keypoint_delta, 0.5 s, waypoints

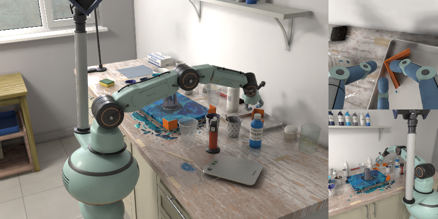R 462 810 1829, 27 76 60, 19 57 -80, 25, tips 0 -20 147, 18 10 146, -18 10 147. Base. Camera 1800, -1 41 91, 100 2 0

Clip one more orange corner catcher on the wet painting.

R503535508499497503501502496t500499500i499500500m499501500 B500500500
